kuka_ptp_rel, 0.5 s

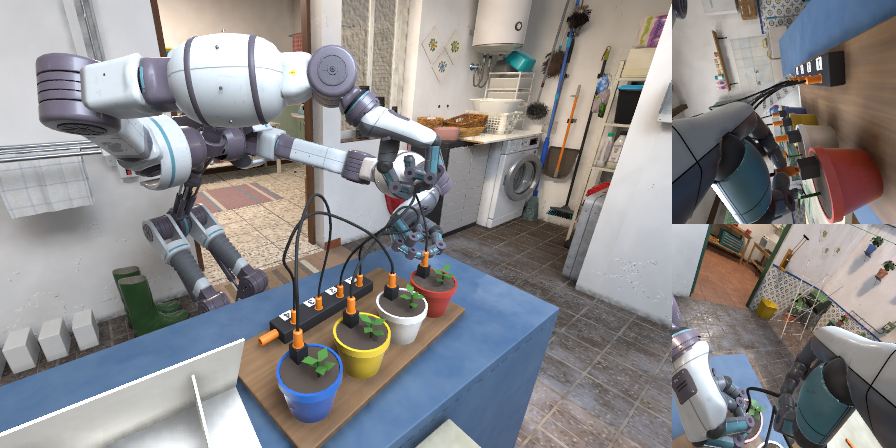R joints -25 142 69 78 95 -47 23, 962 -176 268, 17 6 -98, 92 34 18, 0, tips 24 48 134, 28 65 136, 9 55 79. L joints 114 17 -68 60 125 -46 -126, 993 -153 133, 70 -57 -43, 59 80 -10, 0, tips 23 -44 133, 27 -69 135, 9 -55 79. Torso joints 285. Base. Camera 1167 -744 455, -51 76 -39, 83 56 0

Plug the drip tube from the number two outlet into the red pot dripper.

R: PTP_REL {A1 -0.11, A2 0.10, A3 0.02, A4 -0.21, A5 0.08, A6 0.01, A7 -0.14}
L: PTP_REL {A1 -0.52, A2 -0.12, A3 0.05, A4 -0.51, A5 0.26, A6 -0.08, A7 -0.88}
